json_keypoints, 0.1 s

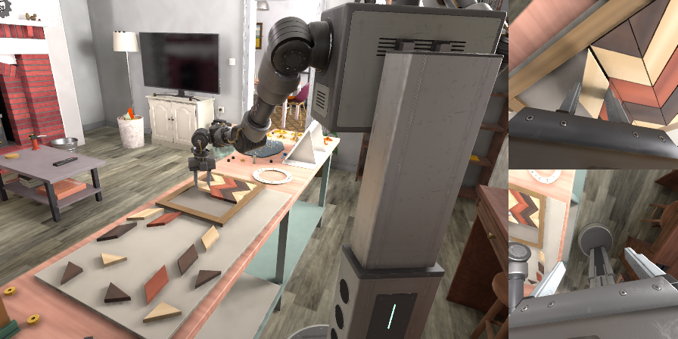R 315 -26 550, 0 0 -100, 0 -100 0, 110. L 509 518 58, 0 0 -100, 24 -97 0, 43. Base. Camera -700 415 621, 92 -9 -38, -9 -100 4
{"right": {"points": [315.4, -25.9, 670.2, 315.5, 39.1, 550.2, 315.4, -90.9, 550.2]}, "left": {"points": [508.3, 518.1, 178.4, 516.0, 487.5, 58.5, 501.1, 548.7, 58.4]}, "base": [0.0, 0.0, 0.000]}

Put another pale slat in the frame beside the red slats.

{"right": {"points": [315.4, -26.0, 670.2, 315.3, 39.0, 550.3, 315.3, -91.0, 550.2]}, "left": {"points": [509.4, 518.5, 173.2, 516.4, 490.7, 53.2, 502.9, 546.3, 53.2]}}
